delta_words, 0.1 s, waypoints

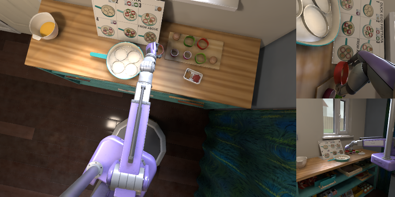R 55 1012 393, 61 73 31, -45 0 89, 37, tips 15 8 122, 15 88 122, 7 32 70, -8 28 64, -17 31 56. Base. Camera 1105, 0 100 8, 100 0 0

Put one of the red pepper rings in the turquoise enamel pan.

R left 106 down 4 near 13 tipnear 1 ccw 1 close 14t501514499i501487501m500499501r500500498l500500501 B500501500
